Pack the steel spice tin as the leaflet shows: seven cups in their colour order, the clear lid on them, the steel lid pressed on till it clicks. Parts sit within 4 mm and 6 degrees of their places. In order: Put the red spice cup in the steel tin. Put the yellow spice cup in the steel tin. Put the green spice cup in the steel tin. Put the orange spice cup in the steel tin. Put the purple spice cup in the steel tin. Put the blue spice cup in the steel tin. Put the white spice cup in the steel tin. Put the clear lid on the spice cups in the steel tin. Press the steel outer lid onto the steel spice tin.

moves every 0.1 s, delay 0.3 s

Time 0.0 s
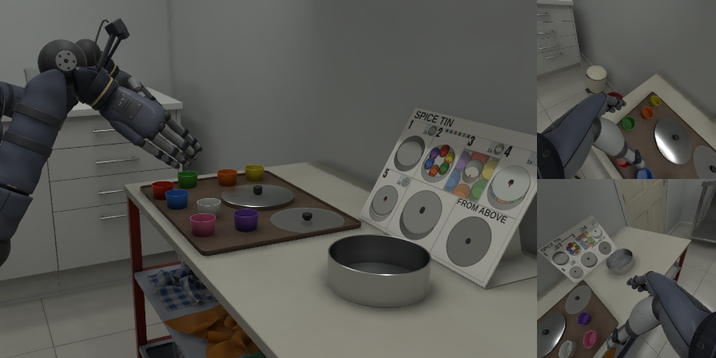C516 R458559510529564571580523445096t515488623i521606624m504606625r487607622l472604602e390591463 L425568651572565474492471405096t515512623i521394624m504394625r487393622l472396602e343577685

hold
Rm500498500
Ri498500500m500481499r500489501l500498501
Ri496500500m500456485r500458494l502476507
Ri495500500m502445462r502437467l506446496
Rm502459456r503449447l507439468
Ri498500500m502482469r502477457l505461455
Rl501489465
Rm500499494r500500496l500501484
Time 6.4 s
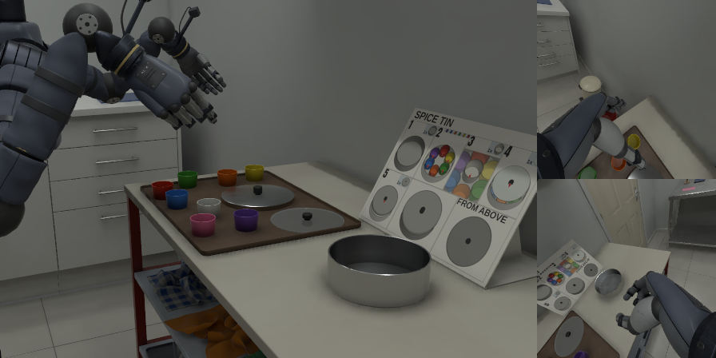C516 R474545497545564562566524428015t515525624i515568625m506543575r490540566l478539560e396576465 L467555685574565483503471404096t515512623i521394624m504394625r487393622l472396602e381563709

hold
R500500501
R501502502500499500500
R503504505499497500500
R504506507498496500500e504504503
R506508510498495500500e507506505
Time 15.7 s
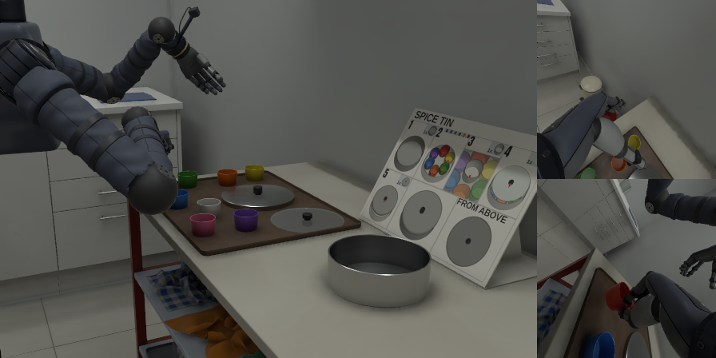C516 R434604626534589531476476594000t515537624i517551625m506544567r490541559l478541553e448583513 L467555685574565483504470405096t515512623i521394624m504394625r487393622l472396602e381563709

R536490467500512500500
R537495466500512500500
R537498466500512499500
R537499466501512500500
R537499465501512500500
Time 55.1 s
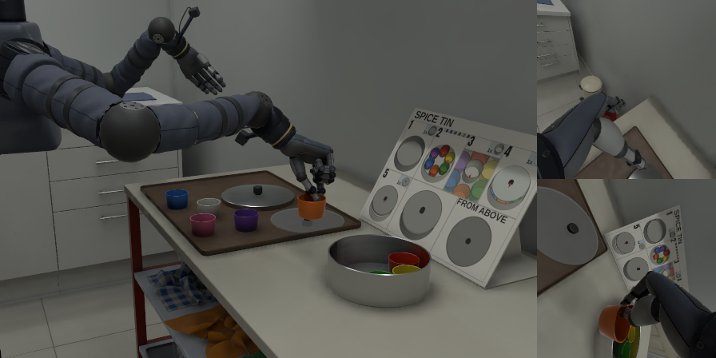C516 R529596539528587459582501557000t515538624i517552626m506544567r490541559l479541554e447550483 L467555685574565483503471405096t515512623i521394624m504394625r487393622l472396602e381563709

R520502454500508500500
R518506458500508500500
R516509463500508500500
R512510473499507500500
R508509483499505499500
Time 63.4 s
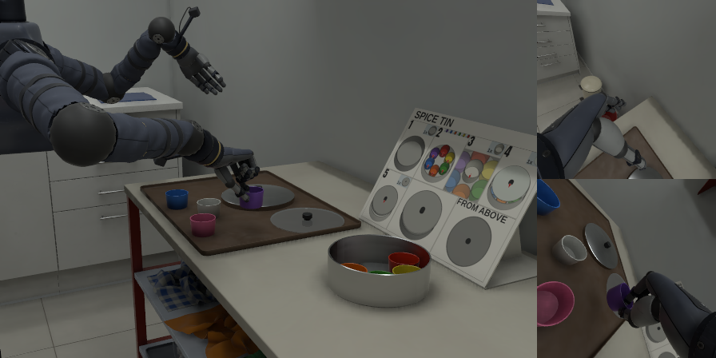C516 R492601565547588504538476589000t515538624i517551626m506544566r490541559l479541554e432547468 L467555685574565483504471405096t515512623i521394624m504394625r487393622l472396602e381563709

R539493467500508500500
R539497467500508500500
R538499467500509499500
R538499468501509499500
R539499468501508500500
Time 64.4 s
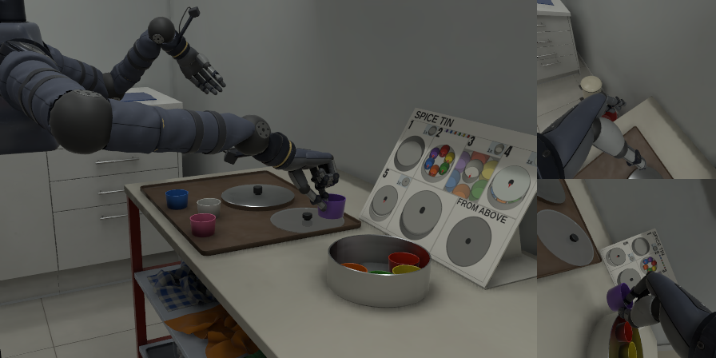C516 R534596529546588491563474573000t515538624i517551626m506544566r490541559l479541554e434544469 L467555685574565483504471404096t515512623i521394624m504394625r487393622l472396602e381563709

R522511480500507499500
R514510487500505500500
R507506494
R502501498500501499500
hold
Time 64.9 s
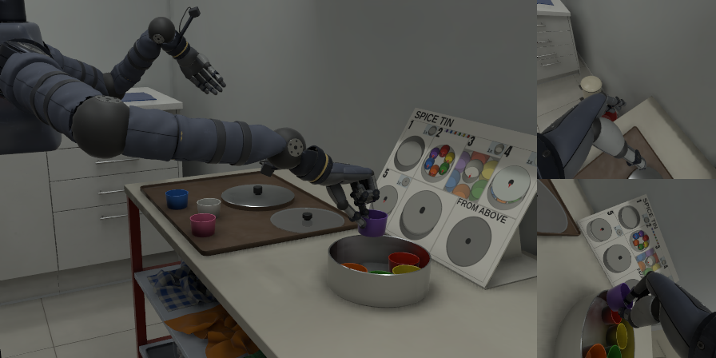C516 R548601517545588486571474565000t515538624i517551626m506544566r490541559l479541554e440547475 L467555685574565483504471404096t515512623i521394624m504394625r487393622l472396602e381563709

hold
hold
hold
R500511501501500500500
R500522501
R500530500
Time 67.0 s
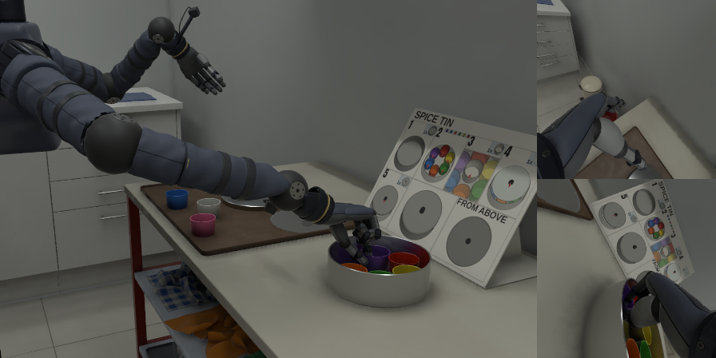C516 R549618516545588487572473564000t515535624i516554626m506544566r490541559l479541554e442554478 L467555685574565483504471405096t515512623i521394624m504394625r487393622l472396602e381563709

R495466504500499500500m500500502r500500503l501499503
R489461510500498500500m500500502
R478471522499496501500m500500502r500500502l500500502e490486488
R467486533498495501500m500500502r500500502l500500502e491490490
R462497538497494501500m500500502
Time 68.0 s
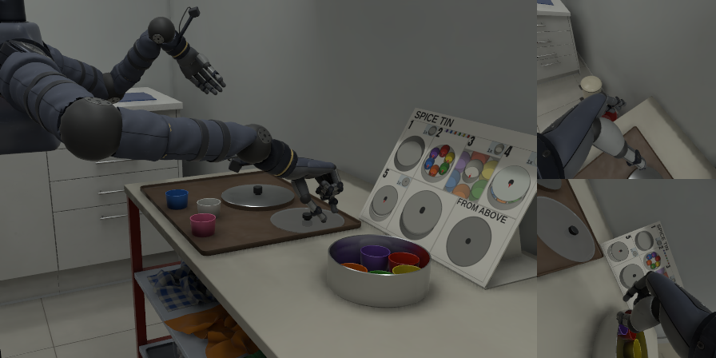C516 R529602536546588488565477573011t515529624i515565626m506545572r490541566l479539559e436547471 L467555685574565483504471405096t515512623i521394624m504394625r487393622l472396602e381563709

R462502539497494501500
R462501539497494502500
R462501538497494502500
R461501538498494501500e512510514
R461502539498494501500e515511518
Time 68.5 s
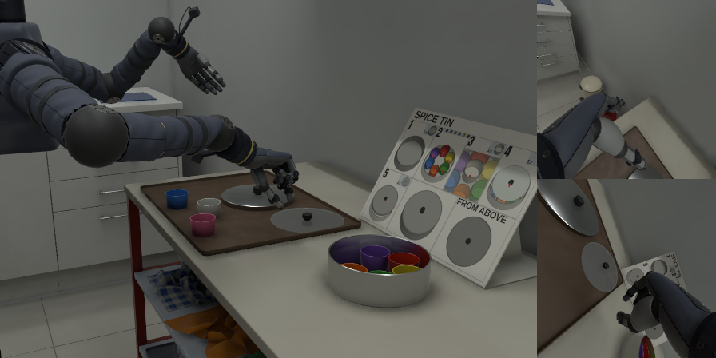C516 R506602560545589488555483582011t515529624i515565626m507543574r490540566l479539559e437551473 L467555685574565483504471404096t515512623i521394624m504394625r487393622l472396602e381563709

R462501539497494502500
R462501538497493502500
R462501538497493501500
R461502538497494501500
R461501539497494501500
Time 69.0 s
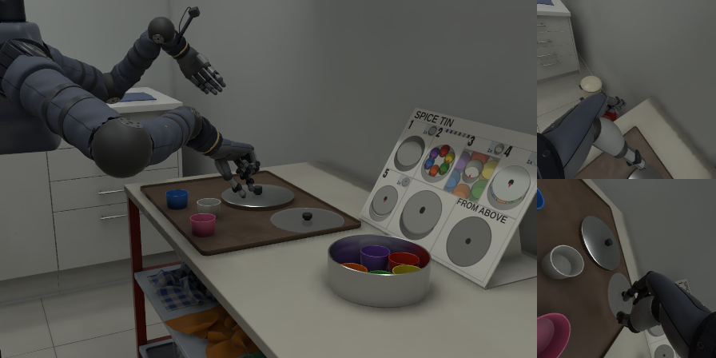C516 R487603579544589489547488588011t515529624i515565626m507543574r490540566l479539559e444557481 L467555685574565483504471404096t515512623i521394624m504394625r487393622l472396602e381563709

R461501539497494502500e517517543
R462501539497494502500e516515547
R462503538498494501500e511517549
R462505537498495501500e507518551
R465508535497495501500e503516549
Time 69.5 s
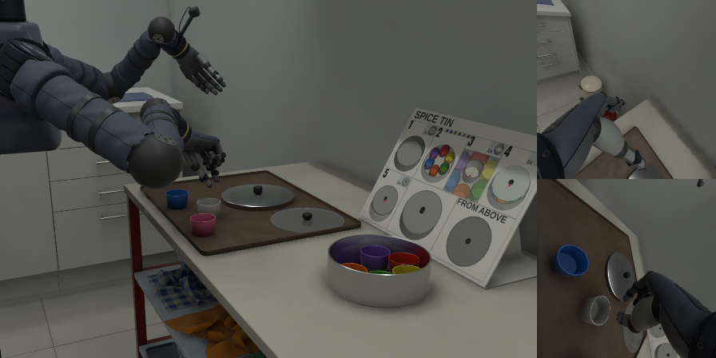C516 R466604600543590489536494593011t515529624i515565626m507543574r490540566l479539559e453567501 L467555685574565483504471404096t515512623i521394624m504394625r487393622l472396602e381563709

R469511531497494501500e499514542
R477513523498495501500e497511529
R485512514499497501500
R493507506
R498502501500499500500
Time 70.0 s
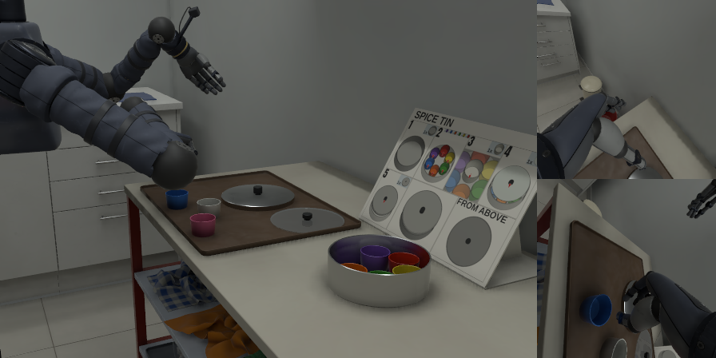C516 R446609620543590489525499597011t515529624i515565626m507543574r490540566l479539559e456577530 L467555685574565483504471405096t515512623i521394624m504394625r487393622l472396602e381563709

R500500500
hold
hold
R500508500t500505500i500494500
R500515500
R500517500t500505500i500494500
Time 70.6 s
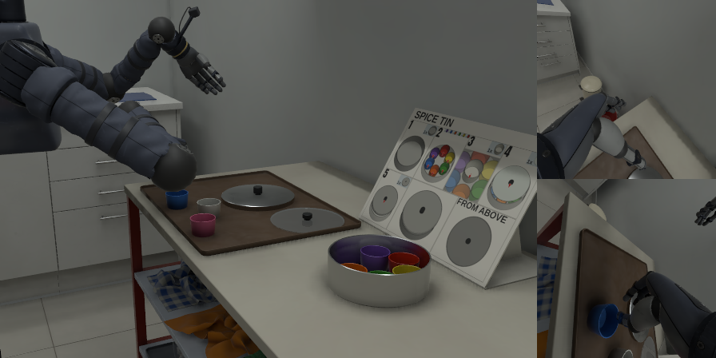C516 R444611621543590490524500597011t515529624i515565626m507543574r490540566l479539559e455578532 L467555685574565483504471405096t515512623i521394624m504394625r487393622l472396602e381563709

R500515500t500504500i501493500
R500509500t500504500i501494500
Rt500504500i501493500
Rt500505500i501495499
Rt500505500
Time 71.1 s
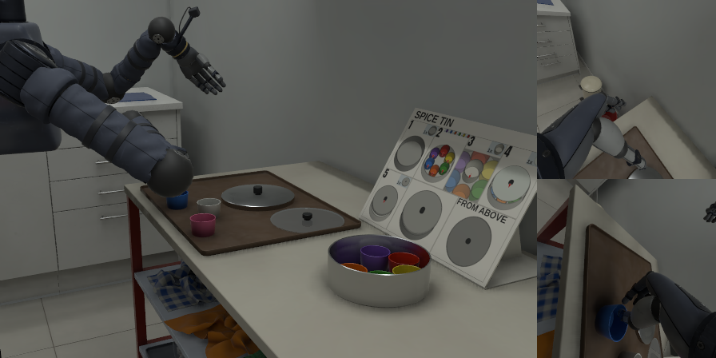C516 R444617621543590489524500597002t515534624i516558626m507543574r490540566l479539559e453581531 L467555685574565483504471405096t515512623i521394624m504394625r487393622l472396602e381563709

Rt500502499i500497499
Rt501505498i501493498m500500498r500500498l500501499
Rm500500497r500500497l501500497
Rt501506498i501493498m500500497
Rm500500497r500500497l501500497
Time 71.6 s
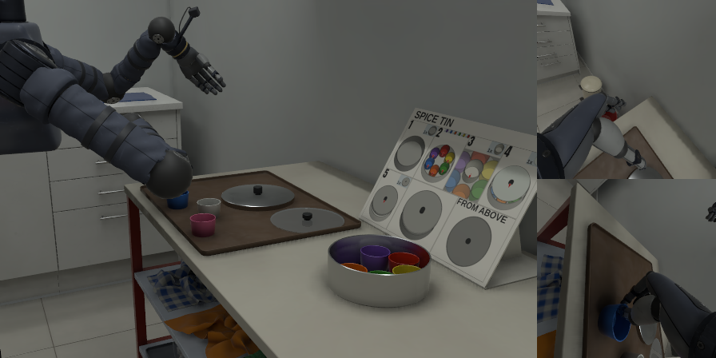C516 R444618621543590490524500597000t515538625i516553626m507543574r490540566l479539559e453581530 L467555685574565483504471405096t515512623i521394624m504394625r487393622l472396602e381563709

R500498499m500500497r500500497
R500489499m500500497l500501498
R500479500
R500472501m500501498r499501499l500501499
R500472500e509487508
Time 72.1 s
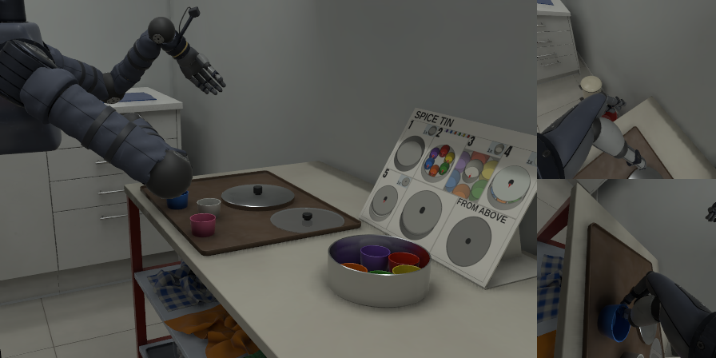C516 R444618621543590490524500597000t515538624i517552626m507543569r490540561l479539556e453581530 L467555685574565483504471405096t515512623i521394624m504394625r487393622l472396602e381563709

R500482500e506490505
Rr500501499l500500499e502496502
hold
hold
hold
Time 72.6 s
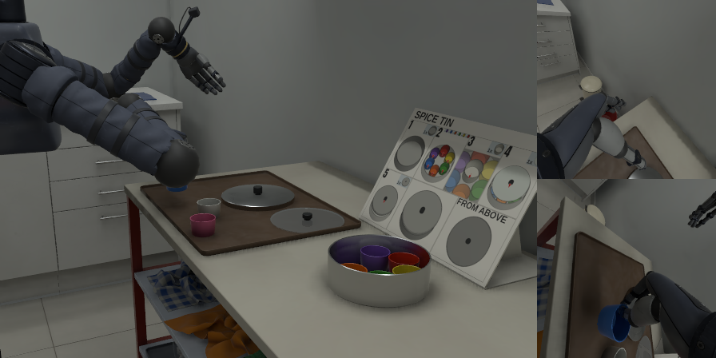C516 R444606621543590490524500597000t515538624i517552626m507544566r490541560l479540554e456576533 L467555685574565483504471405096t515512623i521394624m504394625r487393622l472396602e381563709

R506494494500504500500
R513487486500509500500
R520484479500513500500
R526484473500516500500
R531486468500517500500
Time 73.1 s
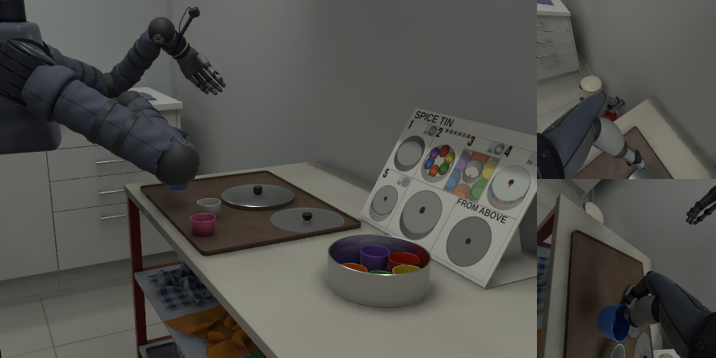C516 R446604619542590488528500596000t515538624i517552626m507544566r490541559l478540553e457576533 L467555685574565483504470405096t515512623i521394624m504394625r487393622l472396602e381563709

R533490465500518500500
R534494464500518500500e500490470
R535498463500517500500e498489469
R536499463500517500500
R535499463500518500500
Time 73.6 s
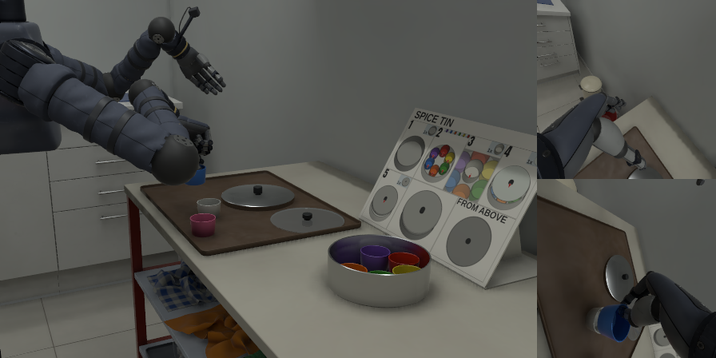C516 R462597603536590476556500583000t515538624i517552626m507544566r490541559l478540553e457572522 L467555685574565483503471405096t515512623i521394624m504394625r487393622l472396602e381563709

R535500464499518500500
R535500464499518500500
R535499463500518500500
R535499463500518499500e495490481
R535500463500517499500e495491484
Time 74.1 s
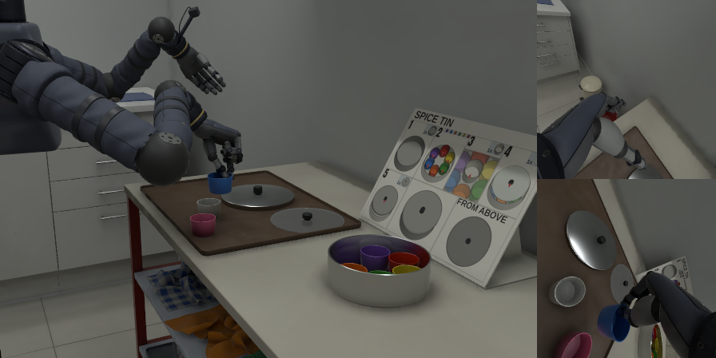C516 R483596580524590464582500557000t515538624i517552626m507544566r490541559l478540553e454567504 L467555685574565483503471405096t515512623i521394624m504394625r487393622l472396602e381563709

R535499464500517500500e496492487
R535499464500518500500e497493490
R536499463500518500500e498493492
R536500463500517500500
R535499463500518499500
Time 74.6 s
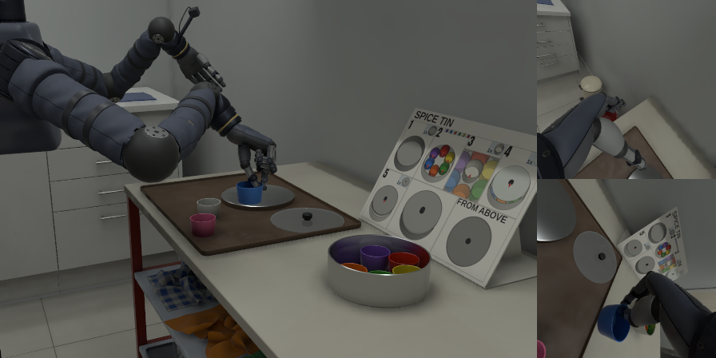C516 R500596561513590459596500529000t515538624i517552626m507544566r490541559l478540553e452563496 L467555685574565483504471404096t515512623i521394624m504394625r487393622l472396602e381563709

R535499463500518499500
R535499463500517500500
R535499463499517500500
R535500463499517499500
R536500463500516499500e509493511
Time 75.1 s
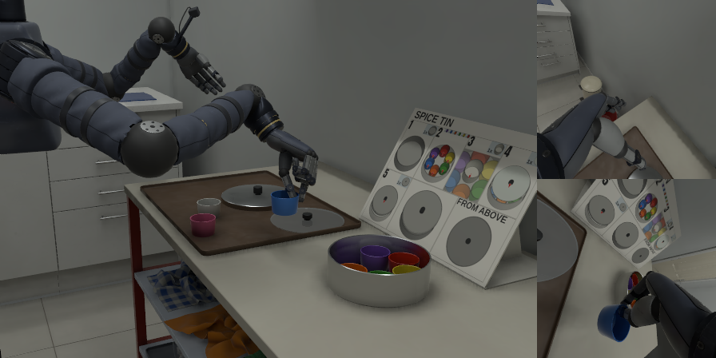C516 R521596538496591458600501492000t515538624i517552626m507544566r490541559l478540553e452560494 L467555685574565483504471404096t515512623i521394624m504394625r487393622l472396602e381563709

R536502463500516499500e510492514
R534505465500516499500
R530509469500515500500
R523510477499513499500
R515509486499511499500
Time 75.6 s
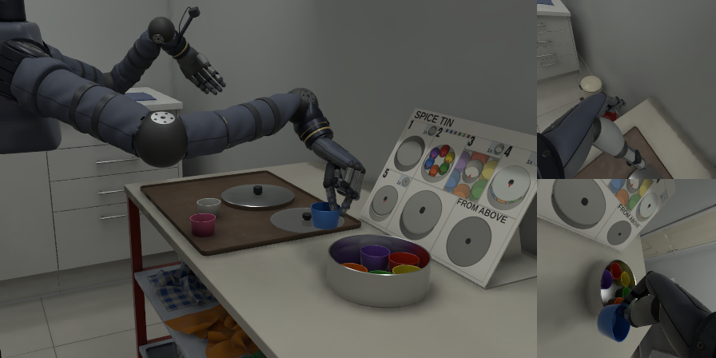C516 R540597518483591461592501461000t515538624i517552626m507544566r490541559l478540553e457557502 L467555685574565483504471404096t515512623i521394624m504394625r487393622l472396602e381563709

R507505494
R502501499
hold
hold
hold
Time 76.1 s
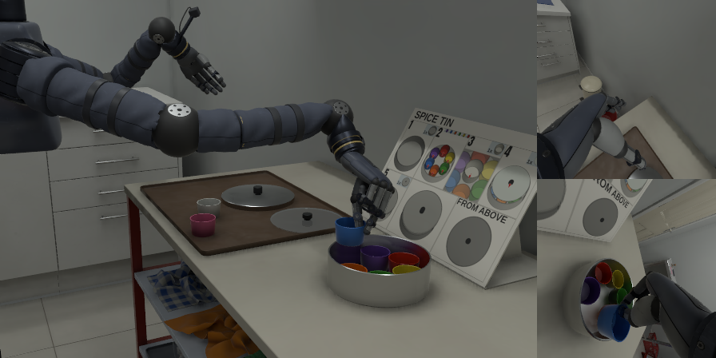C516 R547601511477590464585501447000t515538624i517552626m507544566r490541559l478540553e461556511 L467555685574565483504471405096t515512623i521394624m504394625r487393622l472396602e381563709

hold
hold
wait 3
R500510500500503499500
R499522499500504499500
R499530500500503499500
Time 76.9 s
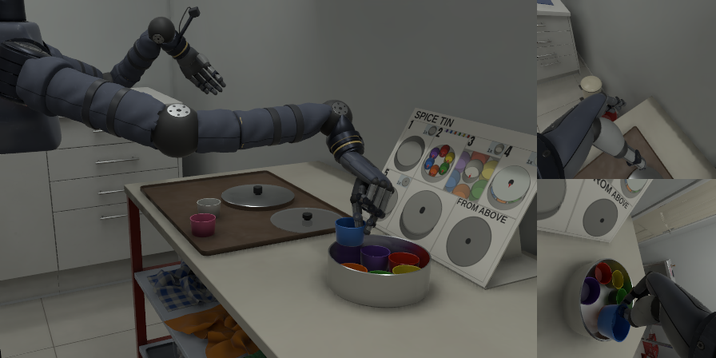C516 R547601511477590464585500447000t515538624i517552626m507544566r490541559l478540553e461556511 L467555685574565483504471405096t515512623i521394624m504394625r487393622l472396602e381563709

R500531500
R500526500
R500519500
R500510500
hold
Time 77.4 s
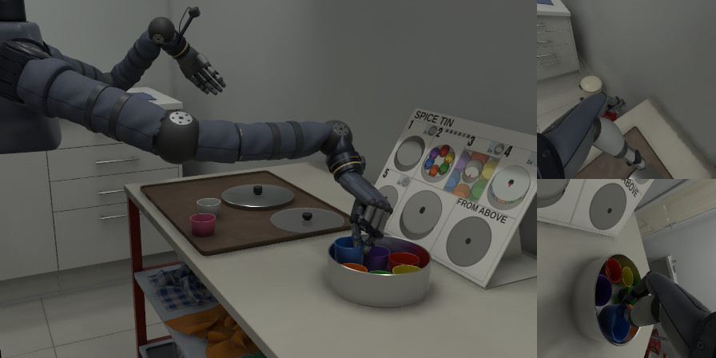C516 R546612510477591465582499443000t515538624i517552626m507544566r490541559l478540553e461560515 L467555685574565483504471404096t515512623i521394624m504394625r487393622l472396602e381563709

hold
hold
R500500500t500505499i501496499
R500501500t500502500i500499500
Rt500499500i500501500
Rt500498500i499502500
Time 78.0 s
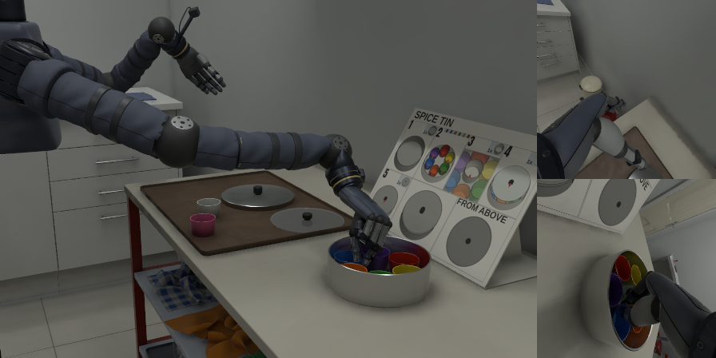C516 R546618510477591465583499444000t515538624i517552626m507544566r490541559l478540553e461562517 L467555685574565483504471404096t515512623i521394624m504394625r487393622l472396602e381563709

Rt500497499i499504500
R499499500t500496500i499507501
R499489500t501489499i498518499m500499504r500500502l500499502
R499478500t500491500i498517500m500499505r500500503l501498503
R498468502t500497500i499509499m500500506r500500504l501498503
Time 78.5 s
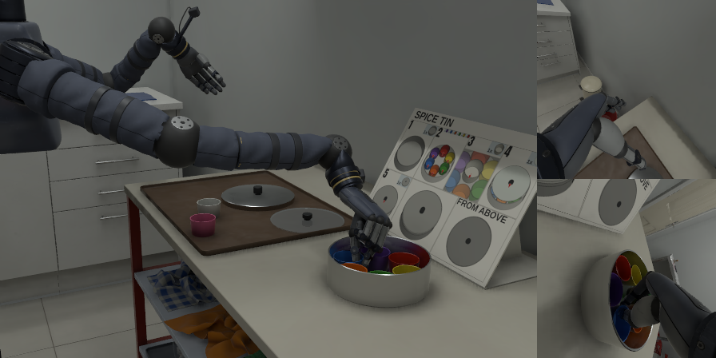C516 R546618511477591465583499444000t515535624i517551626m507544566r490541559l478540553e461562516 L467555685574565483504471405096t515512623i521394624m504394625r487393622l472396602e381563709

R494464506500499500500m500500502l501499503
R487472515500493501500m500500502r500500502e495493478
R481484522500487501500m500500502r500500502
R475493528500483501500l500500501
R471499533500482500500
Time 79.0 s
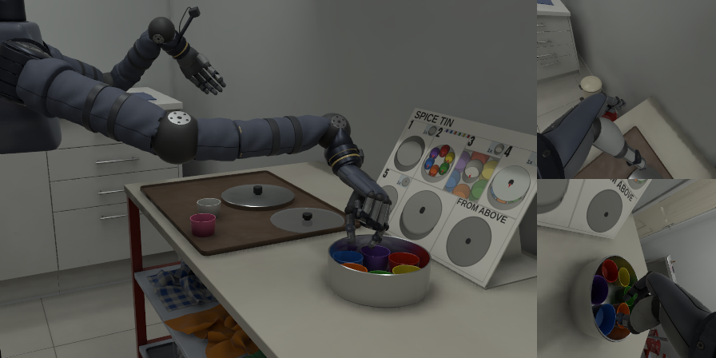C516 R545605512478591465583499444013t515527624i515567626m507544572r490541563l479538557e460559512 L467555685574565483504471405096t515512623i521394624m504394625r487393622l472396602e381563709

R469501535500482500500r500499501l500501501
R469502535500482501500
R470502534500482501500r500499501
R470502534500482501500e494501491
R469501535500482501500e496500494
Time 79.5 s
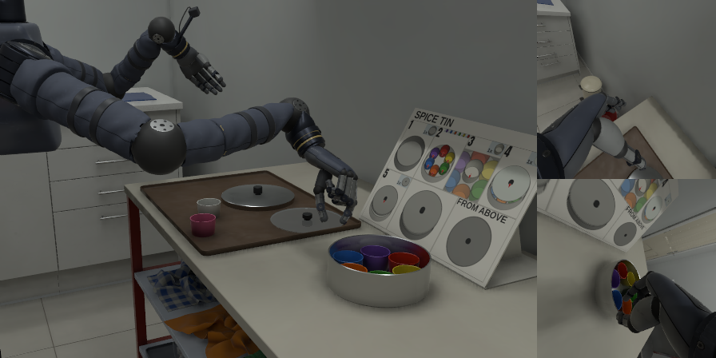C516 R532601527490591459596498472012t515528624i515566626m507544574r490541565l479538559e454561499 L467555685574565483503471405096t515512623i521394624m504394625r487393622l472396602e381563709

R469501535500483501500e497502497
R470501534500483501500
R470501534500482500500
R470501534500482500500
R470501534500482501500
